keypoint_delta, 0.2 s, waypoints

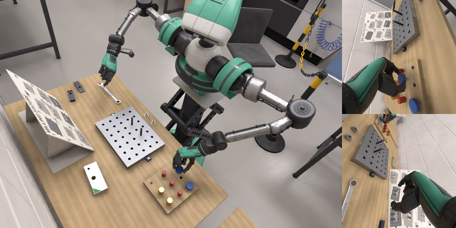R -230 810 892, -45 82 -35, 31 -22 -92, 32, tips 15 14 124, 15 79 125, 6 44 74, -10 40 67, -22 39 60. L 170 896 472, -20 85 -48, 94 3 -34, 17, tips 16 -25 124, 15 -70 126, 6 -44 64, -10 -41 57, -22 -41 52. Base. Camera 970, 11 75 65, 99 -14 0

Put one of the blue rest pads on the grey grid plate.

R500500500t500500500i500500500m500501500r500500500l500500500 L468489531476500507505501500t501489498i501511498m500500499r499500500l500500499 B500500500
